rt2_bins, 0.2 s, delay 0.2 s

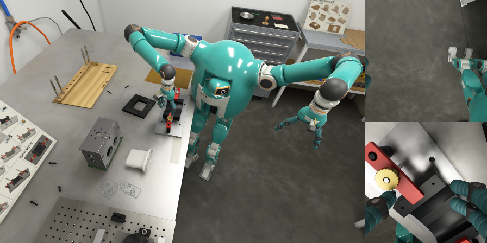R 366 -162 1017, 0 0 -100, -29 -96 0, 63, tips 0 -44 146, 12 36 146, -12 36 146. L 351 435 1194, 1 1 -100, 0 -100 -1, 126, tips 0 75 145, 12 -74 147, -12 -74 147. Base. Camera 1030 252 1804, -60 -28 -75, -50 86 8

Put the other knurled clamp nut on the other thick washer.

0 128 128 129 128 128 129 139 128 134 127 128 128 128 128 128 128 128 128 128 128 128 128 0 128 128 128 128 128 128 128 128 128 128 128 128
